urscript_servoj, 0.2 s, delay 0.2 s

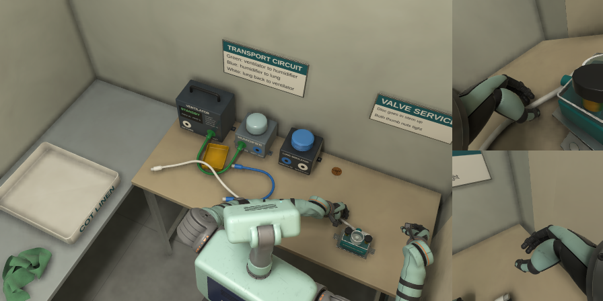R joints 18 37 11 119 66 -99 111, 512 -323 202, 45 61 -66, 70 -70 -17, 23, tips 13 22 104, 20 57 106, 5 57 105. L joints 49 8 -51 73 34 -61 80, 531 -105 14, 1 -38 -93, -99 15 -7, 20, tips 13 -23 104, 20 -55 106, 6 -56 105. Torso joints 303. Base. Camera -387 -198 1569, 49 35 -80, 55 -83 -3
servoj([0.3192, 0.6426, 0.1851, 2.0811, 1.1497, -1.7231, 1.9402]) # right
rq_move(183) # right
set_thumb([0.013, 0.022, 0.104]) # right
set_index([0.020, 0.057, 0.106]) # right
set_middle([0.005, 0.057, 0.105]) # right
servoj([0.8636, 0.1364, -0.8956, 1.2675, 0.5930, -1.0702, 1.3955]) # left
rq_move(191) # left
set_thumb([0.013, -0.023, 0.104]) # left
set_index([0.020, -0.055, 0.106]) # left
set_middle([0.006, -0.056, 0.105]) # left
set_torso([0.303])
set_base([0.000, 0.000, 0.0000])

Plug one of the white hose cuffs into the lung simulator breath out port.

servoj([0.3200, 0.6428, 0.1850, 2.0809, 1.1500, -1.7239, 1.9408]) # right
rq_move(184) # right
set_thumb([0.013, 0.022, 0.105]) # right
servoj([0.8628, 0.1370, -0.8964, 1.2649, 0.5932, -1.0658, 1.3935]) # left
rq_move(232) # left
set_thumb([0.013, -0.030, 0.104]) # left
set_index([0.020, -0.046, 0.105]) # left
set_middle([0.006, -0.051, 0.105]) # left
set_base([0.000, 0.000, -0.0002])
